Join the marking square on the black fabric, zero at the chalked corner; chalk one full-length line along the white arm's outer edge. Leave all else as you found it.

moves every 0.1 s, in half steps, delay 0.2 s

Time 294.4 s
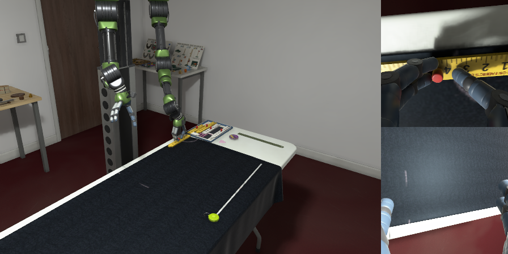C524 R428642588514579440448454428126t500425646i512574647m488574647e391617689 L491717707502600499571500570020t500518646i512484647m488478647e461610762

L499468503
L499454503
L499442503
L500438504
L500454504
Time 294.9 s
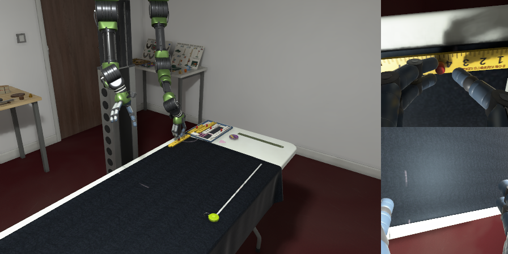C524 R428642588514579440448454428126t500425646i512574647m488574647e391617689 L491711706502600499571500570018t500518646i512484647m488483647e459613768

L500474504
hold
hold
hold
hold
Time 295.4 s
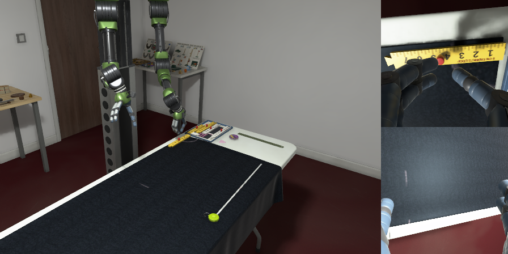C524 R428642588514579440448454428126t500425646i512574647m488574647e391617689 L491705707502600499571500570018t500518646i512484647m488483647e458614772

B501496500
B503488500
B505479500
B507470500
B509462500
B511456500
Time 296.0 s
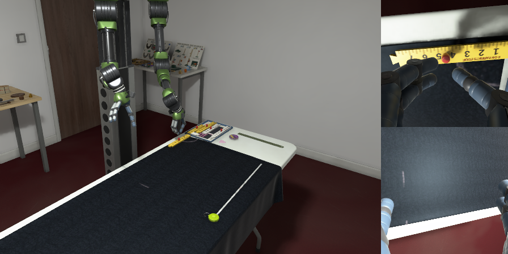C524 R427641585514578439448454428126t500425646i512574647m488574647e389617685 L490705703501600499571500570018t500518646i512484647m488483647e456614767

B512451500
L498498501 B513446500
B513443500
B514441500
B514440500
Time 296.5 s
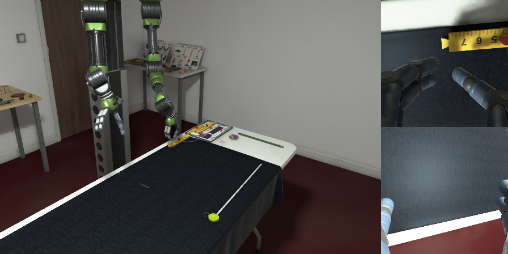C524 R417642561514579440448454428126t500425646i512574647m488574647e380617661 L480705679501600499571500570018t500518646i512484647m488483647e447614744

B514440501
B513443501
B513446500
B512451499
B510456500
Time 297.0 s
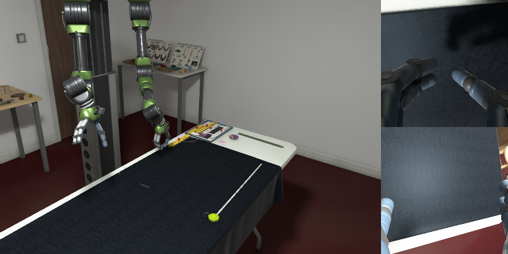C524 R403642527515579440448454428126t500425646i512574647m488574647e365617625 L465705645502600499571499570018t500518646i512484647m488483647e431614708

B508463500
B507471500
B505479500
B503487500
hold
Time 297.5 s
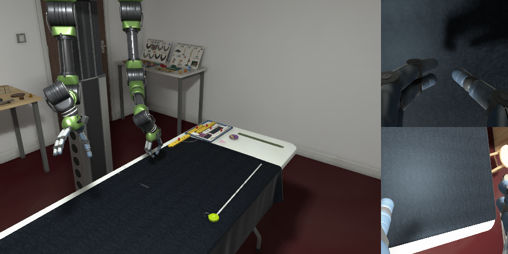C524 R394642507515579440448454428126t500425646i512574647m488574647e357617608 L457705626502600499571499570018t500518646i512484647m488483647e424615691

hold
L523496511499498503500 B500500500
L547492515497498504500
L577490521496496506500
L598490529496496506500
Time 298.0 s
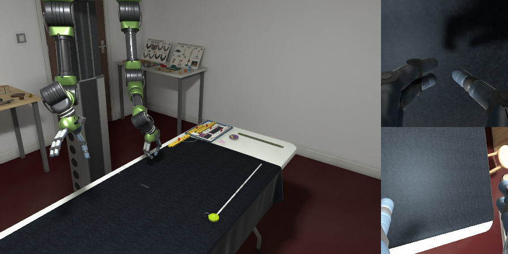C524 R394641506514578440448454428126t500425646i512574647m488574647e357617607 L457705625501600499571500570018t500518646i512484647m488483647e424615689

L615490542495496509500
L624490556495496507500
L628492568495496507500
L627492577495494504500
L623492581495494504500
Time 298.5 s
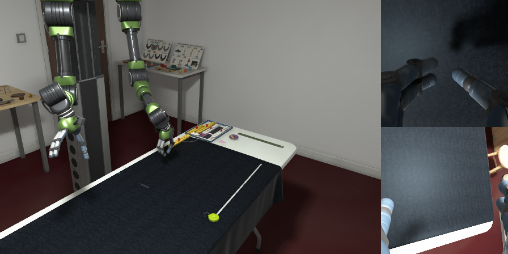C524 R394642505514579440448454428126t500425646i512574647m488574647e357617606 L479703632495600496569506572018t500518646i512484647m488483647e432615693

L618492585495496503500
L613492592496496502500
L607494600496496500500
L602494607497496499500
L595496612497496499500
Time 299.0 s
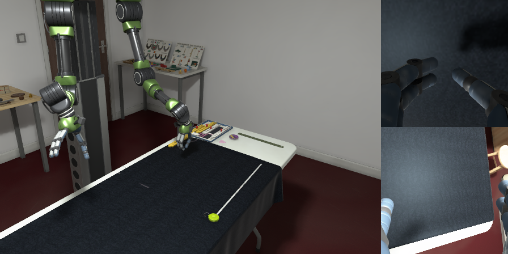C524 R394642506514579440448454428126t500425646i512574647m488574647e357617606 L502702647492599492566511574018t500518646i512484647m488483647e439614697

L591496616
L585496619499496498500
L579496624
L574496627500496496500
L566496630500496496500
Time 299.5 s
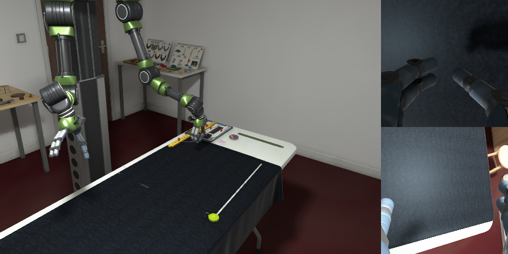C524 R394642506514579440448454428126t500425646i512574647m488574647e357617606 L521701669492599490564513575018t500518646i512484647m488483647e445614704

L559498634
L552498637503496496500
L547498640503496496500
L540498640505496496500
L535498643505496496500
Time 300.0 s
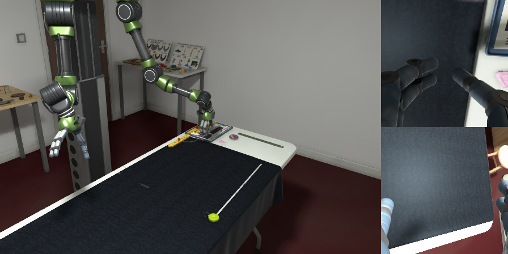C524 R394642506514579440448454428126t500425646i512574647m488574647e357617606 L536701699494599490563512577018t500518646i512484647m488483647e450614714

L529500644505496496500
L522500644505496496500
L513500644506496495500
L507500645506496495500
L501500646509496496500
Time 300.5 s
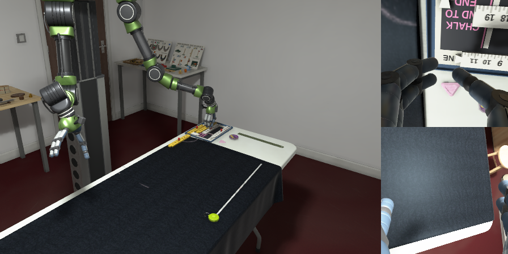C524 R394642506514579440448454428126t500425646i512574647m488574647e357617606 L542701725496600492561509579018t500518646i512484647m488483647e453613720

L496500644509496496500
L490502633509496496500
L489502621507496497500
L487502597
L487502575505498497500
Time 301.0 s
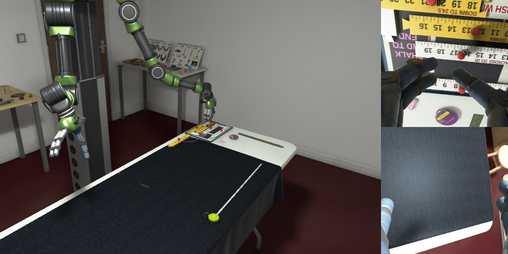C524 R394642506514579440448454428126t500425646i512574647m488574647e357617606 L542701757499600497559503581018t500518646i512484647m488483647e454612730

L491500546
hold
hold
hold
hold
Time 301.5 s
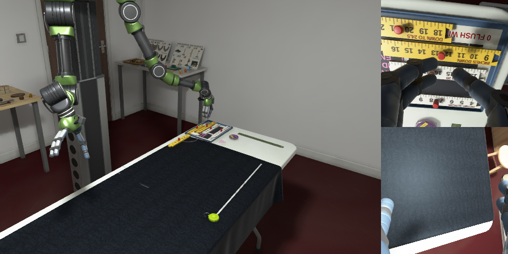C524 R394642506514579440448454428126t500425646i512574647m488574647e357617606 L541702769500600499558500582018t500518646i512484647m488483647e454612733

hold
hold
L497498499
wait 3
R498500501 L497500499
R498508501e501510497 L498510501e504508500
R498524501e501524497 L498524501e504522500
R498536501e501538497 L498534501e503536501
